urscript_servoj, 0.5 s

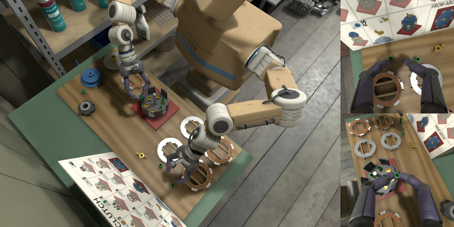R joints 136 20 -112 95 -36 27 -155, 473 -9 156, 21 58 -79, 94 -34 0, 9, tips 0 -13 145, 0 12 146. L joints 135 33 -125 86 -58 12 -133, 586 294 99, 49 -7 -87, -14 -99 0, 30, tips 0 24 146, 0 -23 147. Torso joints 292. Base. Camera 731 404 970, -32 -30 -90, -72 70 2
servoj([2.3754, 0.3413, -1.9509, 1.6548, -0.6348, 0.4635, -2.7107]) # right
rq_move(237) # right
set_thumb([0.000, -0.013, 0.145]) # right
set_index([0.000, 0.012, 0.146]) # right
servoj([2.3585, 0.5684, -2.1745, 1.4958, -1.0060, 0.2058, -2.3272]) # left
rq_move(193) # left
set_thumb([0.000, 0.024, 0.146]) # left
set_index([0.000, -0.023, 0.147]) # left
set_torso([0.292])
set_base([0.000, 0.000, 0.0000])

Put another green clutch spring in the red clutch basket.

servoj([2.2771, 0.3565, -1.9757, 1.7725, -0.5790, 0.3223, -2.7426]) # right
rq_move(255) # right
set_thumb([0.000, -0.007, 0.143]) # right
set_index([0.000, 0.003, 0.142]) # right
servoj([2.2992, 0.5889, -2.2064, 1.4227, -0.9476, 0.1952, -2.4041]) # left
rq_move(194) # left
set_index([0.000, -0.024, 0.147]) # left
set_base([0.000, 0.000, -0.0005])
